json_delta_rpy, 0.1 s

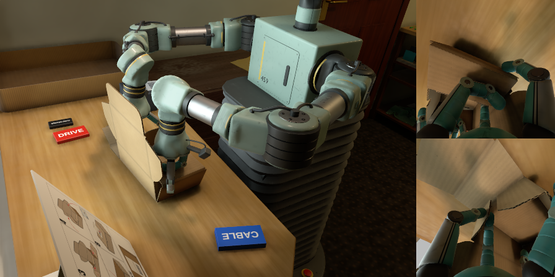R 524 -99 889, 10 0 -99, -35 93 -3, 68, tips 0 -6 143, 98 54 128, 2 7 141. L 491 118 897, 0 0 -100, 44 90 0, 63, tips 0 40 141, -18 10 95, -48 -31 145. Base. Camera 773 751 1482, -43 -71 -55, -88 48 6

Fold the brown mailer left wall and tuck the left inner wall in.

{"left": {"grip": 0.40}}
